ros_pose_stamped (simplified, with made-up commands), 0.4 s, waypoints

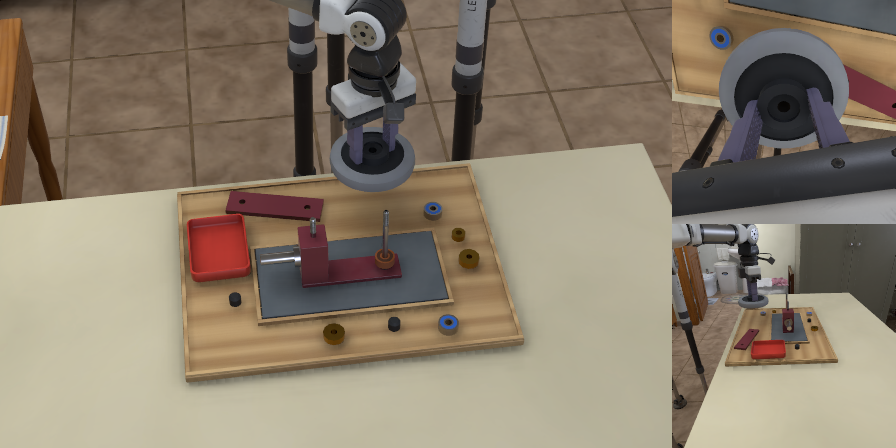R 592 67 132, 1 0 -100, 67 -74 1, 44. Base. Camera 1763 281 1227, -67 -15 -73, -21 98 -1
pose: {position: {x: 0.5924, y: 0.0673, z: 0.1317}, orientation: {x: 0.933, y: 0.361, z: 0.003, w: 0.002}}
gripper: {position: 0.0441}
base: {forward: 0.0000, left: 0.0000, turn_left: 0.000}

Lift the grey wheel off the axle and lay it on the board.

pose: {position: {x: 0.5782, y: 0.0637, z: 0.0620}, orientation: {x: 0.933, y: 0.361, z: 0.002, w: 0.001}}
gripper: {position: 0.0341}
base: {forward: 0.0001, left: 0.0000, turn_left: 0.000}
